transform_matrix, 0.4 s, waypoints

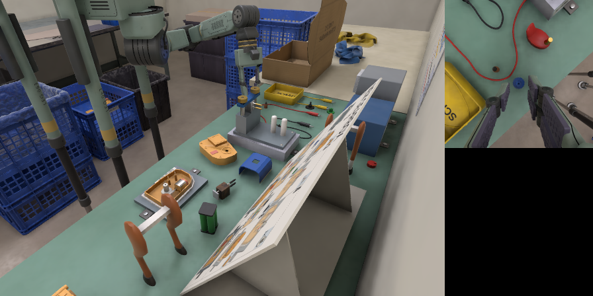R 536 112 50, 13 -26 -96, -89 -46 0, 30. Base. Camera 675 -786 461, -22 78 -58, 97 25 -3
matrix: 0.435 -0.890 0.134 0.536 -0.851 -0.455 -0.263 0.112 0.295 0.000 -0.955 0.050; gripper: 0.030
base: 0.000 0.000 0.000

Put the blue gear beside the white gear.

matrix: 0.436 -0.890 0.135 0.536 -0.851 -0.456 -0.259 0.113 0.292 -0.002 -0.956 0.025
